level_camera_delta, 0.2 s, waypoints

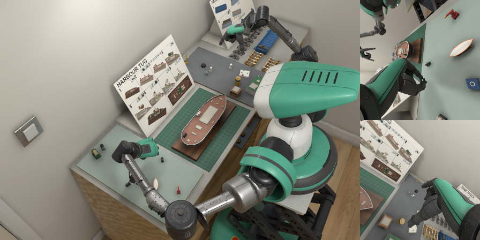R 242 896 1176, -1 100 0, -83 -1 55, 72, tips 15 -12 123, 15 105 124, 6 44 74, -9 40 66, -21 39 60. L -135 1090 712, -18 87 46, -96 -4 -29, 4, tips 15 -33 124, 16 -58 125, 7 -45 63, -10 -42 56, -22 -42 51. Base. Camera 1155, 0 77 64, 100 0 0

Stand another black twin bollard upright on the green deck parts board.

R500500500500500500499t500500500i500500501m500500501r500500500l500500500 L493514472499513500496t502486496i502514495r499501501l500500500
